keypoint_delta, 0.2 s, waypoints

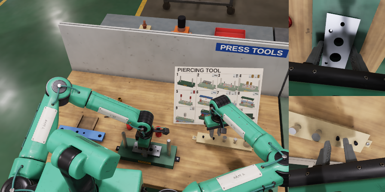R 269 1166 847, 0 100 0, -98 0 -22, 27. L -59 1187 787, -1 100 0, -24 -1 -97, 56. Base. Camera 1231, -4 72 69, 100 6 0

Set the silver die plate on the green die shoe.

R500500500 L500500501496500486503500513 B500500500
